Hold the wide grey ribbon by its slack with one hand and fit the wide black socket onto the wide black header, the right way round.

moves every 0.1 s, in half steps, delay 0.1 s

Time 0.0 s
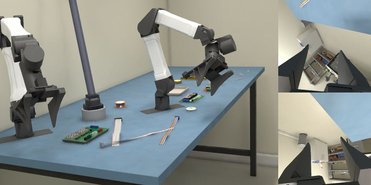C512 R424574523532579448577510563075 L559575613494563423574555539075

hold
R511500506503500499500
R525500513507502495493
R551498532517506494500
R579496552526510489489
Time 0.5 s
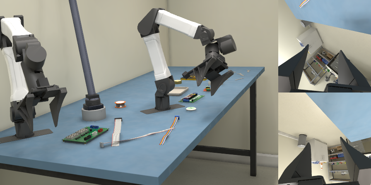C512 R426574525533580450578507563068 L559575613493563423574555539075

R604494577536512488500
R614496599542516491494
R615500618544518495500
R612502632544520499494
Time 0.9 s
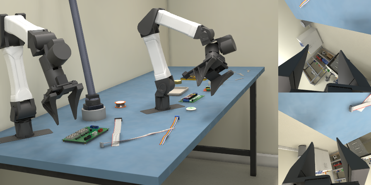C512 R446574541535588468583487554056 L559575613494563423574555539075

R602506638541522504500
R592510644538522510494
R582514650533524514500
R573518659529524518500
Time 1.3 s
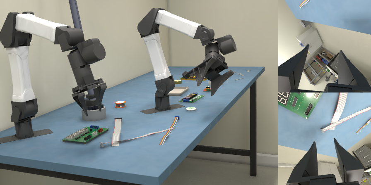C512 R462575562530594483589479541044 L559575613494563423574555539075

R561522663523526520500
R545528664520526522500
R527532663514526524500
R512536664507526524500
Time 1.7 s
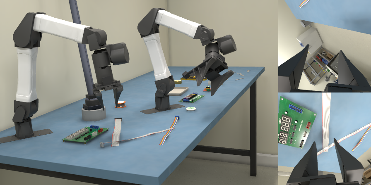C512 R472579590518598494596484524044 L559575613494563423574555539075

R502538659503526524500
R494540645497524521500
R490534618495520518500
R489526587495516513500
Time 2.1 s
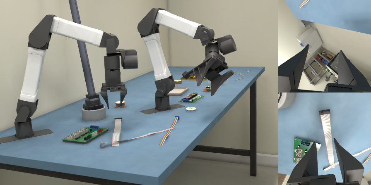C512 R472586619502600494600498507044 L559575613494563423574555539075

R491516554496510507500
R494510527
hold
hold
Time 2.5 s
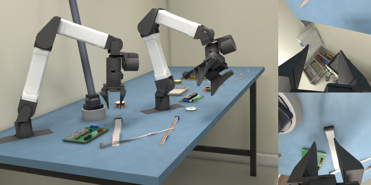C512 R471587626499600493600501503044 L559575613494563423574555539075

hold
R502510501498500499500
R507518504499500497500
R511532508501498494500
R513542509500498491500
R513546509500498491500
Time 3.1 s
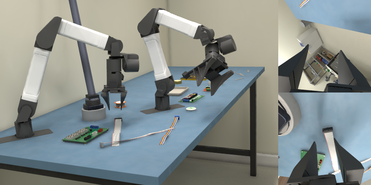C512 R472589627502600493600499503044 L559575613494563423574555539075

R510544508499498493500
R507534504500500496500
R502524501
R500514500
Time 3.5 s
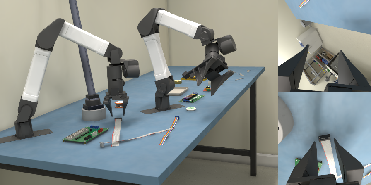C512 R474597628507600494600493504044 L559575613494563423574555539075

hold
hold
hold
R497510501499500502490
R497516501
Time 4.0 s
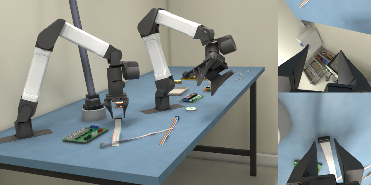C512 R475597628507600494600493504044 L559575613494563423574555539075

R497514501
hold
hold
R500504500500500500466
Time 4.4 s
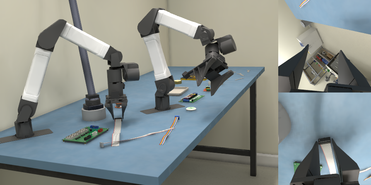C512 R474599628507600494600493504034 L559575613494563423574555539075

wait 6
R499504502
hold
hold
R497496501
R497484501
R496462495498500499500 L494498490500500504500
R499434490497498494500 L486494476500500509494
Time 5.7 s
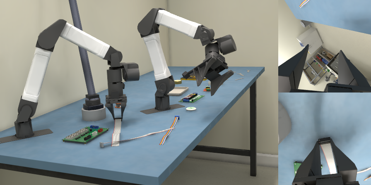C512 R474598628506600493600494504029 L559575613494563423574555539075

R499406481495496488500 L470488454500500516500
R495386468494494483500 L452484433501500523494
R488376450491490479500 L432482412502502530500
R479374434488484475500 L413482400501502535494
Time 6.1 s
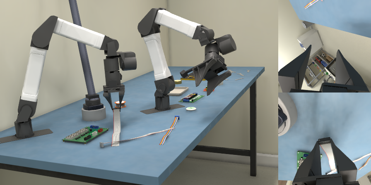C512 R473585625511599491599489506029 L554573607488562423569561539063

R468382421487474474500 L396484399504504539500
R456392414487466474500 L384488409505504541494
R442404414486456476500 L366494420508504543500
R428418415481450480500 L355498432509504546494
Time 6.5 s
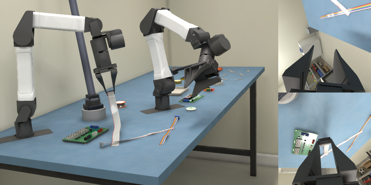C512 R468563611529595487594474523029 L535570588471558424553576538051

R415438426475446487500 L345504447511506547500
R407456440470444493500 L340510463513508546500
R402470458464444494500 L336516478517510548500
R401480473459444496500 L333518493520510547500
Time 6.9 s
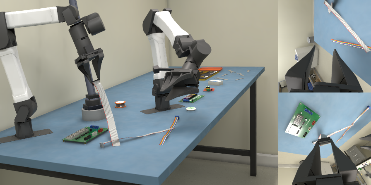C512 R456553599541590484582472551029 L512570579456553428534585541045

R407488483460452494500 L333522509521512548500
R418494496464458494500 L339524523524512547500
R436498501472470494500 L353528535526512544500
R455500503480480496500 L371530543524512539500
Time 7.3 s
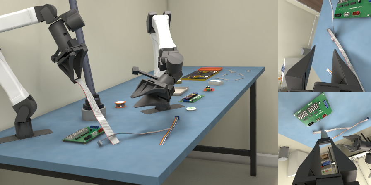C512 R441550596549584478562485577029 L484573578437545437513586549045

R476500503489486496500 L404526538520510529500
R485488503495490493500 L434518532514508519500
L462510520509506512500
hold
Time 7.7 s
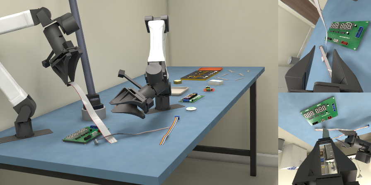C512 R436552597549583474555494583029 L465577585425539447499580559045

hold
hold
hold
hold
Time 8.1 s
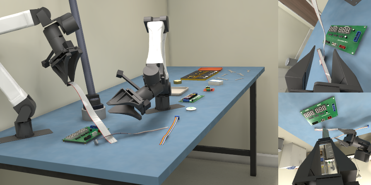C512 R436552597549583474555494583029 L464577585424538447499580560045

hold
hold
hold
hold
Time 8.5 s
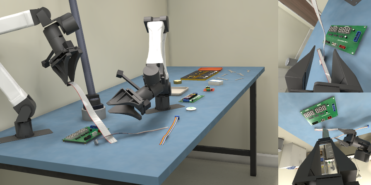C512 R436552597549583474555494583029 L464577585424538447499580560045

hold
L489508499498502499500
L478512495497502496496
L461516483494502494500
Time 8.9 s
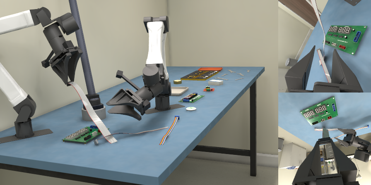C512 R436552597549583474555494583029 L463578585424539448500580560041

L450516475491504495497
L447514468490504497500
L450516470
L461514476
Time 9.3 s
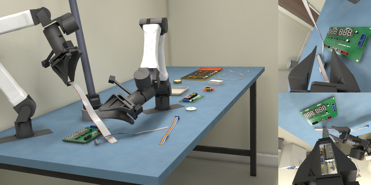C512 R436552597549583474555494583029 L454581581424538448503583556038

L473512483
L483506489
L492502493498500499497
hold
